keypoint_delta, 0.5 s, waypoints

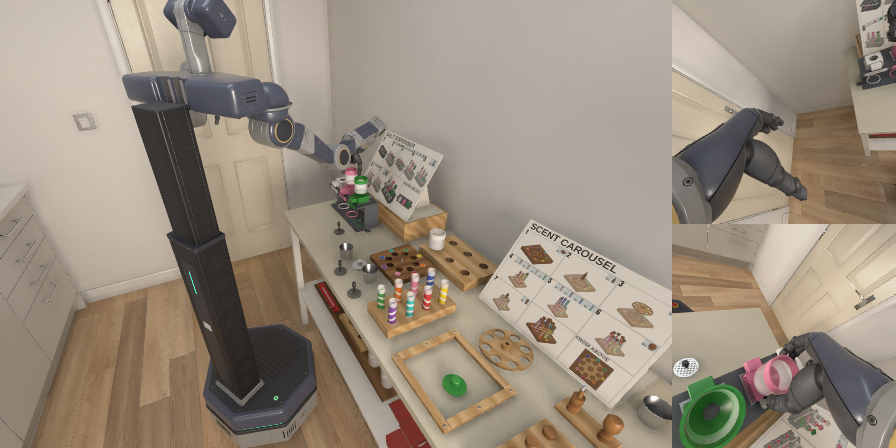R 48 574 1426, 1 100 -2, -86 2 50, 62, tips 15 8 124, 24 85 126, 6 85 125, -10 40 66, -21 39 60. L -494 339 1512, 0 100 0, -60 0 -80, 96, tips 15 12 123, 21 -106 124, 4 -106 125, -13 -107 122, -28 -104 102. Base. Camera 803, -2 51 86, 100 4 0

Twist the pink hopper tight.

R500500500490500502510500497t500505500i500496500m500495500r500500500l500500500 L500500499501499500501499500 B501500500
